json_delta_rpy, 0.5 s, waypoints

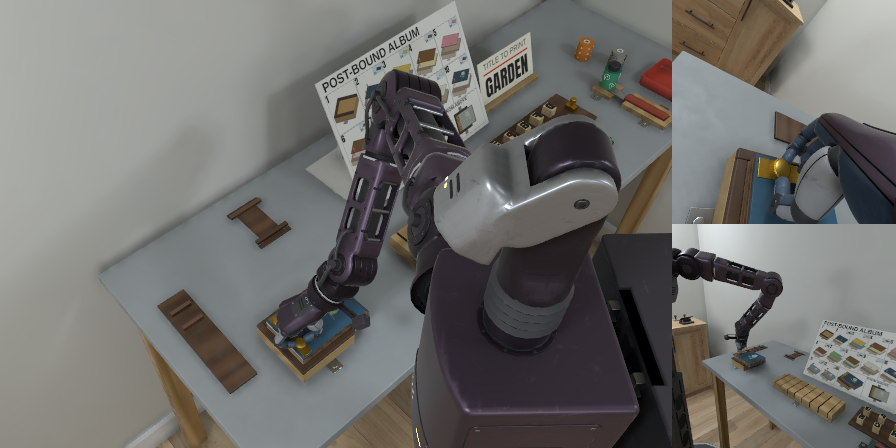R 269 -287 859, 0 0 -100, 97 26 0, 6, tips 11 25 90, 15 51 91, 6 36 53, -8 34 49, -18 34 44. Base. Camera 214 313 1895, -1 -64 -77, -100 2 0

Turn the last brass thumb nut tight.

{"arm": {"position": {"x": -0.8, "y": 1.7, "z": 0.5}, "rotation": {"roll": 0.0, "pitch": 0.0, "yaw": 0.2}, "grip": 0.17, "thumb": {"thumb_x": -1.3, "thumb_y": -5.9, "thumb_z": 0.9}, "index": {"index_x": -1.0, "index_y": 4.7, "index_z": 0.3}, "middle": {"middle_x": 0.0, "middle_y": 0.0, "middle_z": 1.3}, "ring": {"ring_x": 0.0, "ring_y": 0.0, "ring_z": 1.3}, "little": {"little_x": 0.0, "little_y": -1.0, "little_z": 0.2}}, "base": {"forward": 0.0, "left": 0.1, "turn_left": 0.0}}
